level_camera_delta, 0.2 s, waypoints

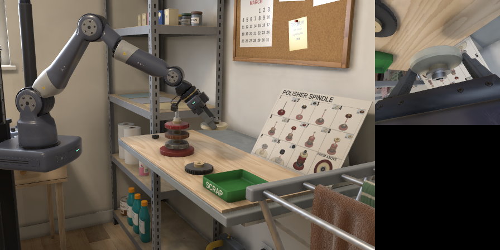R 96 279 1371, 65 76 -7, 11 0 99, 97. Base. Camera 1277, 0 21 98, 100 0 0

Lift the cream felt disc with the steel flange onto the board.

R521537482500503500492 B500500500
